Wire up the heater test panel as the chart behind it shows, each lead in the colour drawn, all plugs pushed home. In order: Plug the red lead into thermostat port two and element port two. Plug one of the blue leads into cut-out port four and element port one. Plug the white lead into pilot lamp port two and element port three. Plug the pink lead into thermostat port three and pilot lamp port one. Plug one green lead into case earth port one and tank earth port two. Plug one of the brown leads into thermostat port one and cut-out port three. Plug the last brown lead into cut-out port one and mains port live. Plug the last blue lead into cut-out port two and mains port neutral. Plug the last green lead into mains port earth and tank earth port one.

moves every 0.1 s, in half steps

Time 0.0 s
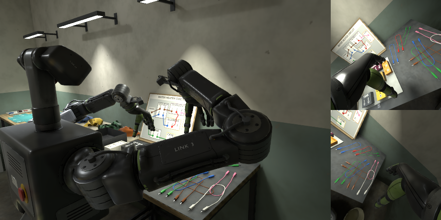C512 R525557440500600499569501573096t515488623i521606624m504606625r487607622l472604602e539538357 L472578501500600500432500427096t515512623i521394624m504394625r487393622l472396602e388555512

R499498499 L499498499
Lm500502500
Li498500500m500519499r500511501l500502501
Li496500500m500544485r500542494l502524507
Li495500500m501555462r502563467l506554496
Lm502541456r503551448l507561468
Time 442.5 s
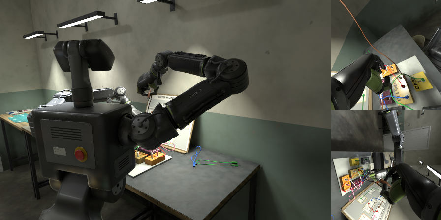C512 R479536507513577563402500520001t518535606i519556609m507545563r490543556l478541551e551511419 L454588544500600501417500556011t518472607i517434608m506457574r490460566l478461559e369544533

B486505458
B491503473
B496501488
hold
hold
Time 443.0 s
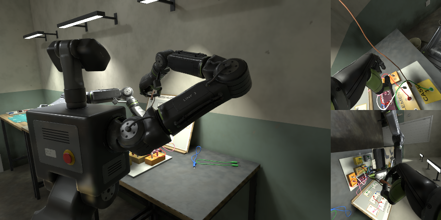C512 R484536497520577561405500531001t518535606i519556609m507545563r490543556l478541551e546511405 L463588536500600500424500565011t518472607i517434607m506457574r490460566l478461559e376544535

hold
hold
hold
R500516500 L497512497
R504536507 L497530500
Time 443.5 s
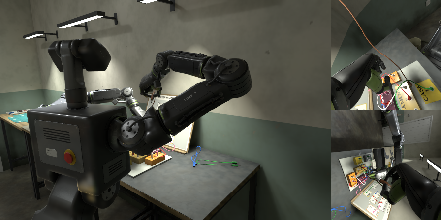C512 R484538497520577561405500531001t518535606i519556609m507545563r490543556l478541551e547512405 L463589536500600501424500565011t518472607i517434607m506457574r490460566l478461559e376544535

R506552511 L496536501
R506560514 L496528501
R513564518e509516508 L496514499
R521560527 L497504497
R537548539
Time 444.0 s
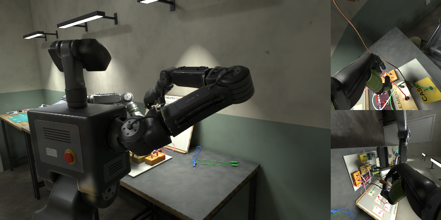C512 R488554502520577561405500530001t518535606i519556609m507545563r490543556l478541551e549517408 L463596537500600500424500565011t518472607i517434608m506457574r490460566l478461559e375547535

R551538553t501510495
R559534560
R560532562e507526532
R559532560e503524537
R557536559500502500500e503528540
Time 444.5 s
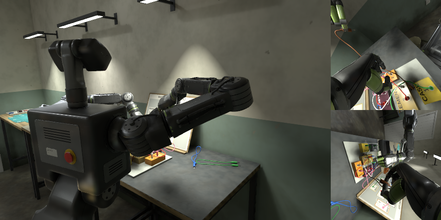C512 R504565519519577561405500530001t518535606i519556609m507545563r490543556l478541551e552525417 L463596537500600500424500565011t518472607i517434608m506457574r490460566l478461559e375547535

R556542557496502501500e502532544
R556548557493500501500e499536550
R554556556492500503500e496540555
R551560553487500504500e492540559
R549566550484500504500e486542565
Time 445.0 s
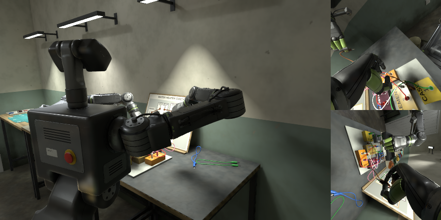C512 R519580536517582554405500531001t518535606i519556609m507545563r490543556l478541551e551535430 L463596537500600500424500565011t518472607i517434607m506457574r490460566l478461559e375547535

R547570549484500504500e481544568
R544568546484500504500e475546568
R540560542487500504500e471544567
R531546531490502504500e472534554
R520530520493502501500
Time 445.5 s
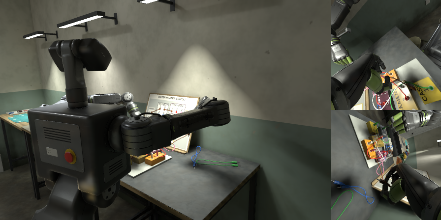C512 R530598548513590542405499530001t518535606i519556609m507545563r490543556l478541551e544546447 L463596537500600500424500565011t518472607i517434607m506457574r490460566l478461559e375547535

R509512508
hold
hold
R500496497
hold
hold
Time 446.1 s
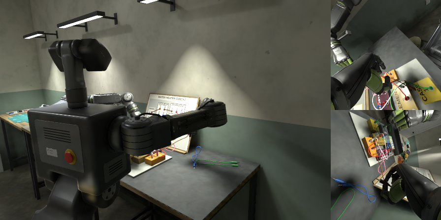C512 R531600549513590541405500531001t518535606i519556609m507545563r490543556l478541551e543548449 L463596537500600500424500565011t518472607i517434607m506457574r490460566l478461559e375547535

hold
R500496497
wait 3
L511510491
L528524483500502500500
L546540473
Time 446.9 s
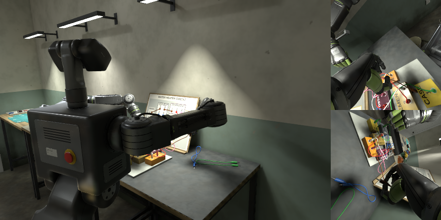C512 R531600549513590541405500531001t518535606i519556609m507545563r490543556l478541551e543548449 L466599535500600500424500565011t518472607i517434607m506457574r490460566l478461559e378549535

L559552466500502500500e558520501
L563560461e565522497
L565560460500502500500
L568560460501502499500
L566560461501502499500
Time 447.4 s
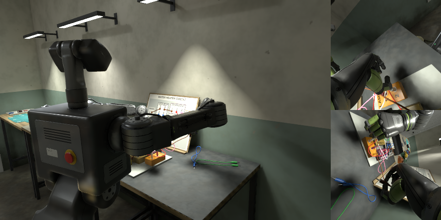C512 R532600549513590541405500531001t518535606i519556609m507545563r490543556l478541551e543548449 L484615526500600500425500567011t518472607i517434607m506457574r490460566l478461559e395556534

R499498499 L562558463501502499500
L556550466501502499500e565530477
L542538474e551520480
L527524484501502499500
L511510491
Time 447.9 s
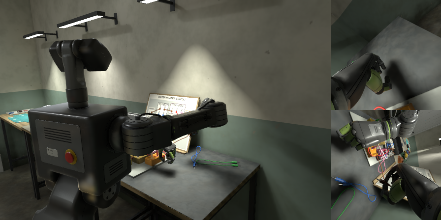C512 R532600549513590541405500531001t518535606i519556609m507545563r490543556l478541551e543548449 L498628518499600500427499568011t518472607i517434607m506457574r490460566l478461559e410564529

hold
hold
hold
hold
hold
R494498497
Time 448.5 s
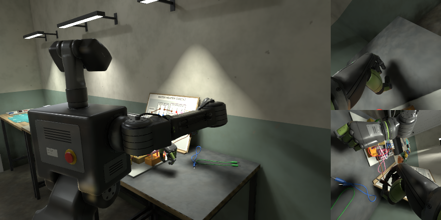C512 R532600549513590541405500531001t518535606i519556609m507545563r490543556l478541551e543548449 L498628518500600501427499568011t518472607i517434607m506457574r490460566l478461559e410564528

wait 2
R499496499
hold
L503498506
L513498515
L524498527499500499500
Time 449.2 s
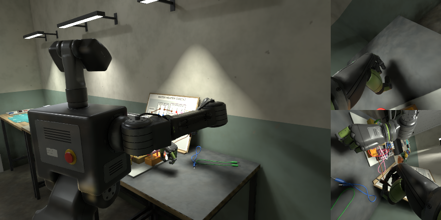C512 R532600549513590541405500531001t518535606i519556609m507545563r490543556l478541551e543548449 L500628520500600501427500568011t518472607i517434607m506457574r490460566l478461559e412564528

L536498541
L534498539
L526498528
L513498515
L503496506
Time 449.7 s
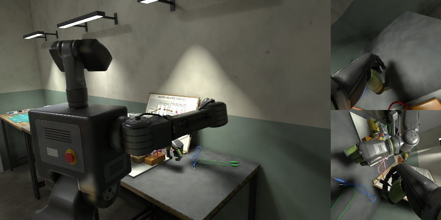C512 R532600549513590541405500531001t518535606i519556609m507545563r490543556l478541551e543548449 L508629528500600499427501568011t518472607i517434607m506457574r490460566l478461559e424567521

hold
hold
hold
L496478499501500499500
L493456499503500497500
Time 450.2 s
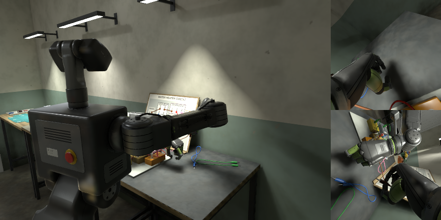C512 R532600549513590541405500531001t518535606i519556609m507545563r490543556l478541551e543548449 L508626529501600500427500568011t518472607i517434607m506457574r490460566l478461559e423566521

L489434497506500494500e471458524
L487422496507500493500e469448526
L487414496507500493500
Ri501490493 L487412496507500493500
L484412499507500493500
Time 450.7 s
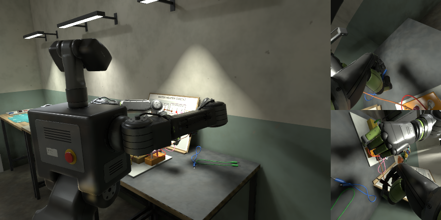C512 R532600549513590541405500531001t518535606i519555608m507545563r490543556l478541551e543548449 L506604528508599508427500568011t518472607i517434607m506457574r490460566l478461559e414553528

L477416500508500491500
L459424505508498491500e448452519
L438434512510498493500
L418456518508498491500
L405476522507498493500
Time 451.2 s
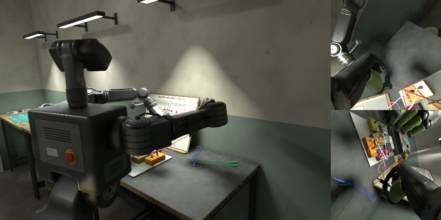C512 R532600549513590541405500531001t518534606i519555608m507545563r490543556l478541551e543548449 L490587532515597517426500567011t518472607i517434607m506457574r490460566l478461559e396542533

L398488524506498494500e395498512
L398492524507498493500e393496504
L400494525507498493500
L400492525506498494500
L401492524506498494500
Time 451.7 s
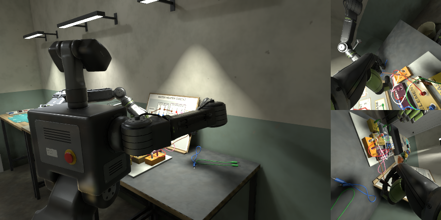C512 R531600549513590541405500531001t518534606i519555608m507545563r490543556l478541551e543548449 L466585538521595523424500565011t518472607i517434607m506457574r490460566l478461559e366543533

R496496499 L401494524507498496500e408510477
R482488496 L400494525507498496500e405506468
R463474492501500499500 L401494524507498493500
R446462489504500499500 L401492524507498493500
R433454488506500497500 L401492524507498496500
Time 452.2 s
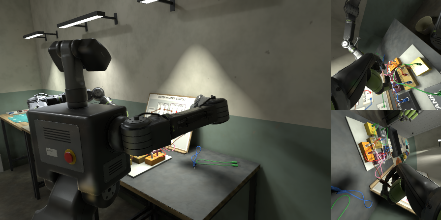C512 R522594547514589543405500531001t518534606i519555608m507545563r490543556l478541551e544544447 L435584546526591531423500564011t518472607i517434607m506457574r490460566l478461559e339546523

R426450487507500499500e501456487 L403492525507498496500
R428450485506500500500 L403494525508496494500
R428450485504500499500 L407494523508496494500
R426450487506498497500 L415494521506498494500
R428450488507498499500 L437494516504498496500
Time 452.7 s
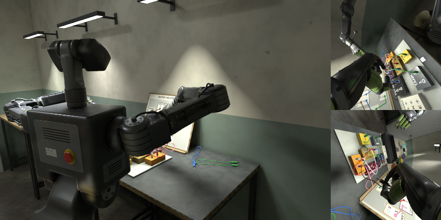C512 R502580544516586548405501530001t518534606i519555608m507545563r490543556l478541551e544532445 L410582553531587538421501562011t518472607i517434607m506457574r490460566l478461559e321550508

R429452487506500500500e484454499 L459496510
R429452487506500500500e477448503 L483496503503500500500
R429448487507500499500
R429448487507500499500
R428450485507500499500
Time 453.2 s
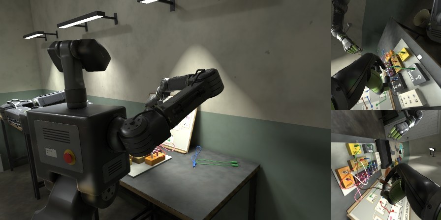C512 R482567541517583553405500531001t519534606i519555608m507545563r490543556l478541551e538519445 L406582554531586540421500561011t518472607i517434607m506457574r490460566l478461559e319550505

R428452485506498497500 L500498497
R429450487504498499500e458444506
R429448487506500500500e453442505
R432452486507500499500e456452502
R460470489
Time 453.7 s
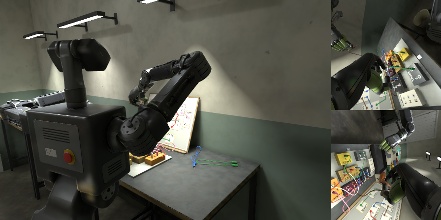C512 R463555538518580557405500530001t519534606i519555608m507545563r490543556l478541551e526504446 L406582554531586540421500561011t518472607i517434607m506457574r490460566l478461559e318550505

R489488494
hold
hold
hold
hold
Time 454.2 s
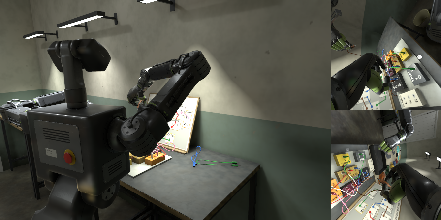C512 R463554538518580557405500530001t519534606i519555608m507545563r490543556l478541551e525503446 L406582554531586540421500561011t518472607i517434607m506457574r490460566l478461559e319550505

hold
R503498494 L501496496
hold
Rt500510495i502490495
hold
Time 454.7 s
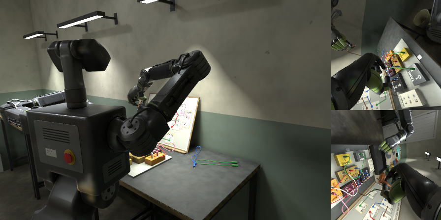C512 R463554538518580557405500530001t518535606i519555609m507545563r490543556l478541551e526503446 L406582554531586540421500561011t518472607i517434607m506457574r490460566l478461559e319550505

L501498496
R497496497
R479478493503500500500
R455454489504500499500
R445438488504500499500
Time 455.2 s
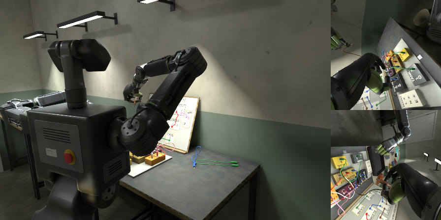C512 R456548537518579559405500530001t518535606i520555609m507545563r490543556l478541551e522500445 L406582553531586540421500561011t518472607i517434607m506457574r490460566l478461559e319550505

R450432491504500499500e460466498
R463430492504500499500
R474428492
R484426493503500500500
R491426494e482486499
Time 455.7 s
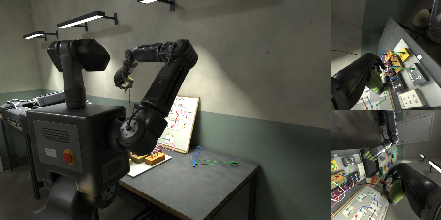C512 R448531535519577561405500530001t518535606i520555609m507545563r490543556l478541551e515494444 L406582553531586540421500561011t518472607i517434607m506457574r490460566l478461559e319550505

R496426496e482486499
R499426496e482490502
R501428496e480492503
R503428497e479492504
R503428497e475490506
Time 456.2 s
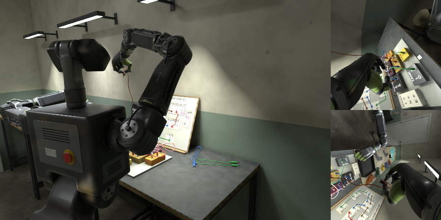C512 R448509535519577561405500530001t518535606i520555609m507545563r490543556l478541551e510491444 L406582553531586540421500561011t518472607i517434607m506457574r490460566l478461559e319550505

R501430496e472490506
R510436487e480490500
R520446477e494490489
R534466463e518494476
R543488453e538498464
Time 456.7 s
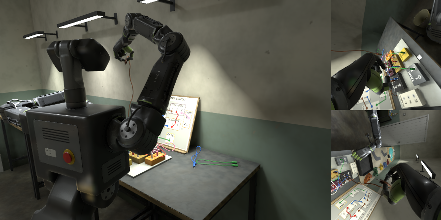C512 R453496530519577561405500530001t518535606i520555609m507545563r490543556l478541551e508488442 L406582553531586540421500561011t518472607i517434607m506457574r490460566l478461559e319550505

R548500449e546502459
R548502449e546506459
R546502450e543508459
R545502451e541510459 L499498499
R545502449e541512459
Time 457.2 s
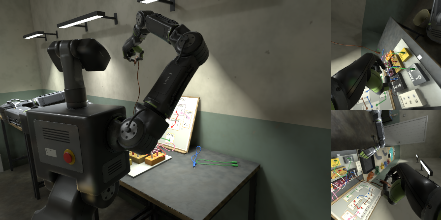C512 R466497517519577561405500530001t518535606i520555609m507545563r490543556l478541551e522490430 L406582553531586540421500561011t518472607i517434607m506457574r490460566l478461559e319550505

R546502447e538514459
R548502449e535516459
R546502450e534518460
R546502450e534520460
R545502451e531520460
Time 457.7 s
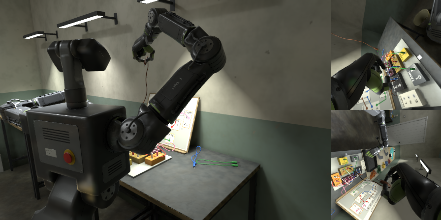C512 R479498504519577561405500530001t518535606i520555609m507545563r490543556l478541551e532495418 L406582553531586540421500561011t518472607i517434607m506457574r490460566l478461559e319550505

R539502457e525518466
R532500464e518516473
R518498479e510510484
R507498490e503502494
hold
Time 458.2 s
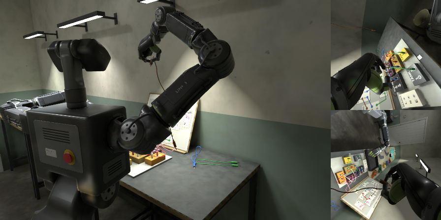C512 R484498499519577561405500530001t518535606i520555609m507545563r490543556l478541551e537498412 L406582553531586540421500561011t518472607i517434607m506457574r490460566l478461559e319550505

hold
hold
hold
hold
hold
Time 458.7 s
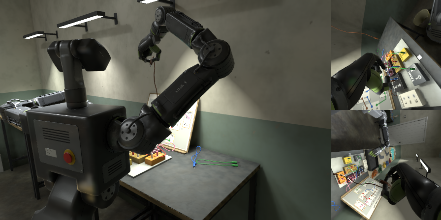C512 R484498499519577561405500530001t518535606i520555609m507545563r490543556l478541551e537498412 L406582553531586540421500561011t518472607i517434607m506457574r490460566l478461559e319550505

hold
R501500496 L503498497
hold
hold
hold
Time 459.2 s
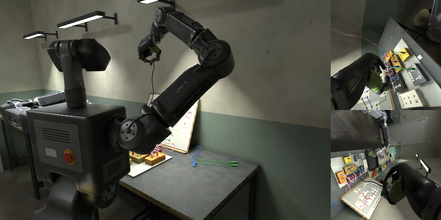C512 R484498499519577561405500530001t518535606i520555609m507545563r490543556l478541551e537498412 L406582553531586540421500561011t518472607i517434607m506457574r490460566l478461559e319550505

Rt502510495
hold
hold
hold
hold
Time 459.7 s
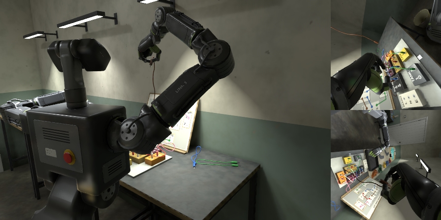C512 R484498499519577561405500530001t518534606i520555609m507545563r490543556l478541551e537498412 L406582553531586540421500561011t518472607i517434607m506457574r490460566l478461559e319550505

hold
hold
hold
hold
hold
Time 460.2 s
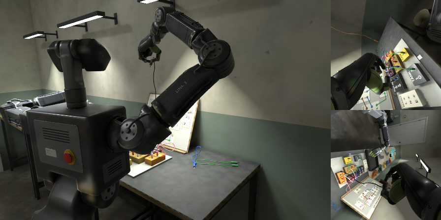C512 R484498499519577561405500530001t518534606i520555609m507545563r490543556l478541551e537498412 L406582553531586540421500561011t518472607i517434607m506457574r490460566l478461559e319550505

hold
hold
hold
hold
hold
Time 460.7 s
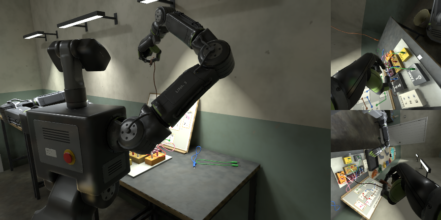C512 R484498499519577561405500530001t518534606i520555609m507545563r490543556l478541551e537498412 L406582553531586540421500561011t518472607i517434607m506457574r490460566l478461559e319550505

hold
hold
hold
hold
hold
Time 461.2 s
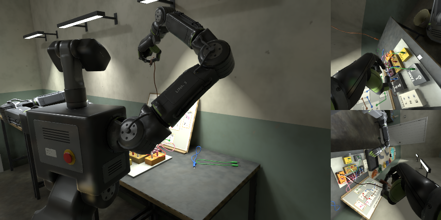C512 R484498499519577561405500530001t518534606i520555609m507545563r490543556l478541551e537498412 L406582553531586540421500561011t518472607i517434607m506457574r490460566l478461559e319550505

hold
hold
hold
hold
hold
